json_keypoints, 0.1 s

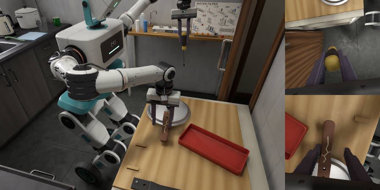R 456 -174 84, 0 -1 -100, -99 -16 0, 61. L 433 288 294, 12 -8 -99, -99 -12 -11, 29. Base. Camera 619 -763 686, -32 74 -59, 93 38 -3
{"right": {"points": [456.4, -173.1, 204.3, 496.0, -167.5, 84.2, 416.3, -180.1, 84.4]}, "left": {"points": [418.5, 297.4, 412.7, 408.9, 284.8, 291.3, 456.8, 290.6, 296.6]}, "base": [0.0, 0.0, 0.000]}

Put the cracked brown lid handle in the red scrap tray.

{"right": {"points": [458.6, -130.8, 203.3, 498.0, -123.9, 83.2, 418.5, -137.2, 83.4]}, "left": {"points": [418.5, 297.7, 412.7, 422.8, 286.7, 292.9, 442.8, 289.1, 295.1]}}
